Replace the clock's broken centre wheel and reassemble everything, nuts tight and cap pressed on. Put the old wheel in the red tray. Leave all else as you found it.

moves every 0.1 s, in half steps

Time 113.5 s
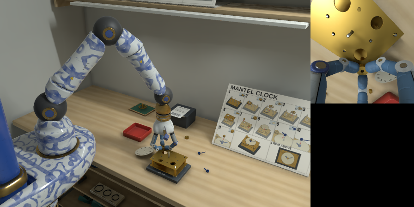C527 R509676491500600500409500540013t500485631i513507632m488508631e461548478

R500500500500504500500t500502499i496498498m503498498
R500500500500506500500t500499500i501500500m499500500
R500500500500510500500i501501500m499501500
R500500500500520500500t500498500i501501500m498501500
R500500500500558500500t500498500i502501500m498501500
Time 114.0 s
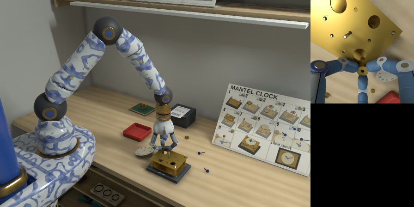C527 R509676491500600500412500548017t500484632i515508632m486509632e461548479

R500500500500596500500t500497500i502502500m498501500
R500500500500614500500
R500500500501616499500m499501500e489504540
R500500500501616499500t500499500m498500500
R500498500500618500500i501500500m498500501
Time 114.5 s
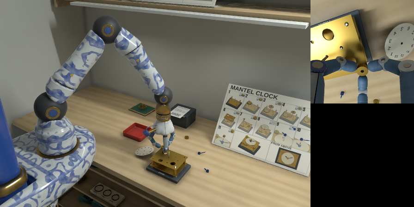C527 R509676491500600500483500599022t500481632i517510632m484510632e459549488

R500498500500616500500t500499501
R500500500500614500500
R500500500500614500500
R500500500500616500500e489514543
R500500500501616499500
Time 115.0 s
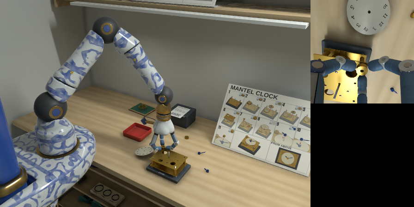C527 R509676491500600500585500552024t500480633i518510632m483510633e456551498

R500500500501616499500
R500500500500616500500
R500500500500616500500
R500500500500616500500e488524544
R499500499500616500500
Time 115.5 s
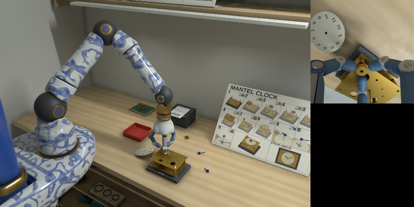C527 R509676491500600500585500448024t500480633i518510632m483510633e453556508

R499500501499618499500
R500500500499618499500
R500500500501616499500
R500500500501614499500
R499502499500616500500e492532537
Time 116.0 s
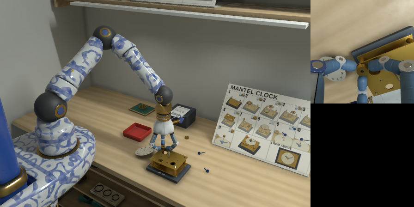C527 R509676491500600500492500400024t500480633i518510632m483510633e451563518

R499500499500616500500
R500500500500618500500
R500500500500616500500
R500500500499614499500e492534528
R500500500499606499500
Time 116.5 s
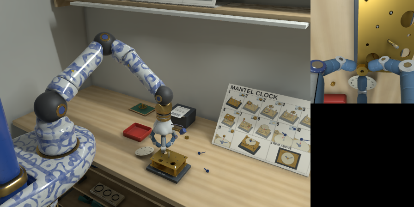C527 R509676491500600500408500460024t500480633i518510632m483510633e448572526

R500500500500570500500
hold
R500500500500504500500
hold
hold
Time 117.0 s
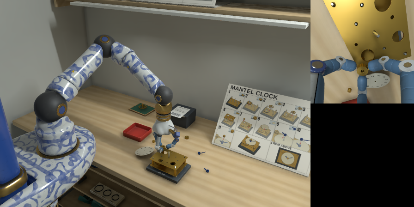C527 R509676491500600500400500491024t500480633i518510632m483510633e448574528

R500500500500496500500t500503500i498499500m502499500
R500500500500494500500t500505500i496498500m504498500
R500500500500492500500t500505500i496498500
R501500499500482500500t500501500i498499500m502499500
R500500500500444500500t500502498i496498497m504497497
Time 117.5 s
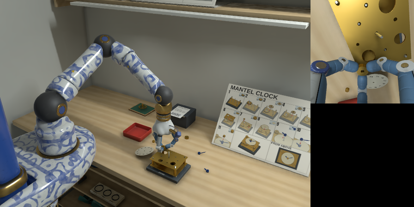C527 R509676491500600500402500482017t500484633i515509633m486508633e448573527

R500498500500404500500t500506495i491495493m509495493e504478484
R499498499500388500500t500507495i490494493m510495493
R500498500500384500500t500507495i490493492m511495492
R500496500499384501500t500508495i489492491m512495492
R500496500499384501500t500509494i488491490m514494490e505474472
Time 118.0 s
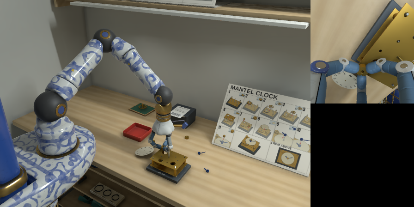C527 R509676491500600500461500408014t500485631i512509631m487506631e450566521

R500496500500382500500t500510494i486490489m516494489
R501496499501382501500
R501496499501384501500i487489489e510474467
R500496500500384500500m515494489
R500496500500384500500t500509494i488490490m514495490
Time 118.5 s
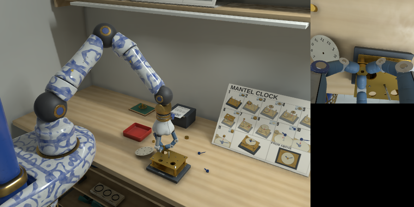C527 R509676491500600500564500423013t500486631i512508632m487506631e452559512

R501496501500384500500
R501496501500382500500t500508495i490490491m513496491
R501496501499384501500
R500498500499384501500i490491491e510484465
R500500500500384503500t500508495m512496492
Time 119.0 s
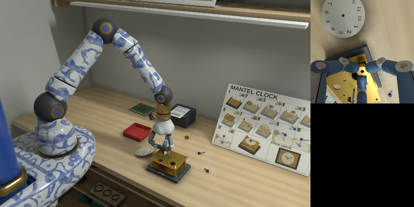C527 R509675491500600500598500522013t500485632i513508632m487506631e455552501

R500500500500382503500
R500498500500382500500
R500498500500384500500e507488465
R500498500500384500500
R499500501499384501500
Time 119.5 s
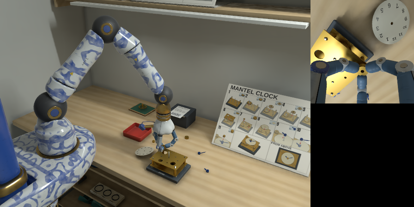C527 R509675491500600500536500593013t500485632i513508632m488507631e457549491

R500500500499384501500
R500498500500384500500
R500498500500384500500e508496466
R500500500499384501500
R500500500499394501500
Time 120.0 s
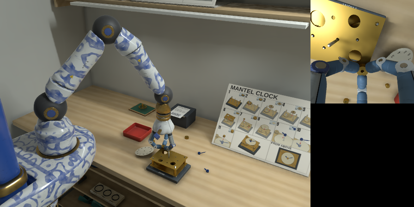C527 R509675491500600500425500567013t500485632i513508632m488507631e460548482

R500500500500432500500
hold
R500498500500496500500
hold
hold
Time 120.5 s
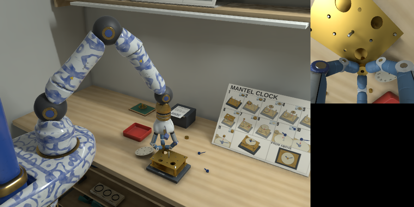C527 R509675491500600500409500541014t500485632i513508632m488507631e461548479

R500488500
R500478503
R500476517
R503482537
R509496565
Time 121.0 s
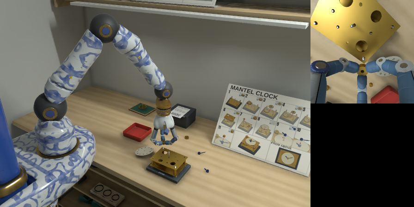C527 R509671495500600500409500541014t500485632i513507632m488507631e458546480

R511510586501502501500
R511522597
R511530600e516538563
R511534600500500500500
R511538597
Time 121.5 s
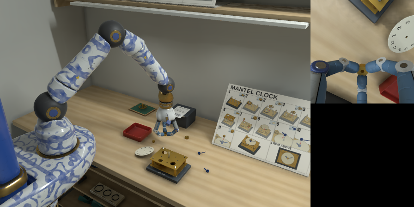C527 R511676517499600500409499542014t500485632i513507632m488507631e462555495

R511542592i490490490m512497492
R511546583
R506544562501502499500
R505540538
R503532517501500499500i487491489m511495492
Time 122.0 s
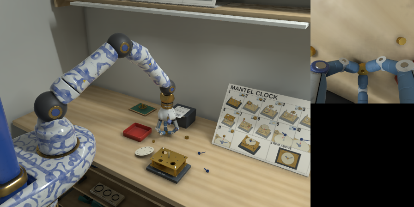C527 R514688539499600499409499543014t500485632i515507632m489508631e466568507

R500524506
R500514500
hold
hold
Rt500507496i489493492m509495494
